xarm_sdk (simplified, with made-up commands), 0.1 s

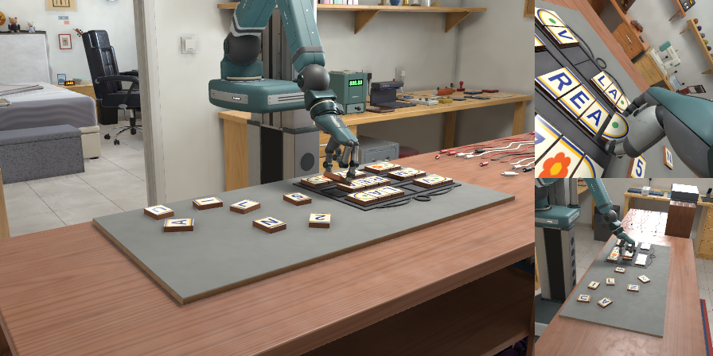R 190 576 59, 15 0 -99, 4 100 0, 34, tips 16 13 124, 15 79 126, 7 45 62. Base. Camera 1032 1435 384, -57 -77 -27, -80 60 -1
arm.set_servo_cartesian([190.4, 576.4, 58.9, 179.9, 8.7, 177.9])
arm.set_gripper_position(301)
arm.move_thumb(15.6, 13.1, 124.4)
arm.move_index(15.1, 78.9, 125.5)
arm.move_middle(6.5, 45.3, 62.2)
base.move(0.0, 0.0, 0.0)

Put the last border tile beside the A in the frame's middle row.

arm.set_servo_cartesian([190.4, 576.4, 58.4, 179.9, 8.8, 177.9])
arm.set_gripper_position(170)
arm.move_thumb(16.5, 23.1, 123.3)
arm.move_index(16.0, 68.8, 124.4)
arm.move_middle(6.6, 44.9, 62.6)
